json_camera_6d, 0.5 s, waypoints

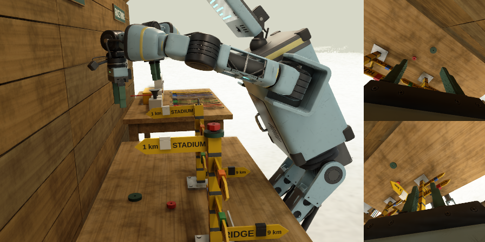R -113 -195 1490, 12 98 18, 35 -21 91, 28. L -215 -65 1154, 4 97 23, -39 -20 90, 78. Base. Camera 610, -4 -97 -23
{"right": {"position": [-0.113, -0.195, 1.490], "rotation": [-0.928, 0.043, 0.371, 0.354, -0.213, 0.910], "gripper": 0.028}, "left": {"position": [-0.215, -0.065, 1.154], "rotation": [-0.920, 0.129, -0.371, -0.390, -0.196, 0.900], "gripper": 0.078}, "base": [0.000, 0.000, 0.000]}

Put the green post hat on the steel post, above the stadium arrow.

{"right": {"position": [-0.113, -0.195, 1.490], "rotation": [-0.928, 0.042, 0.371, 0.354, -0.213, 0.911], "gripper": 0.028}, "left": {"position": [-0.190, 0.092, 1.265], "rotation": [-0.946, 0.025, -0.324, -0.322, -0.207, 0.924], "gripper": 0.078}, "base": [0.000, 0.000, 0.000]}
